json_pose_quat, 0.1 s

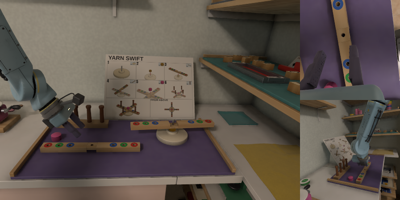R 458 -127 85, 1 -61 -79, -100 -2 0, 44. Camera -78 -294 418, 92 -9 -38, -8 -100 5
{"arm": {"position": [0.458, -0.127, 0.085], "rotation": [0.226, 0.676, -0.664, 0.228], "gripper": 0.044}}

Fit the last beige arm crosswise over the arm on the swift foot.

{"arm": {"position": [0.456, -0.125, 0.074], "rotation": [0.225, 0.676, -0.664, 0.226]}}
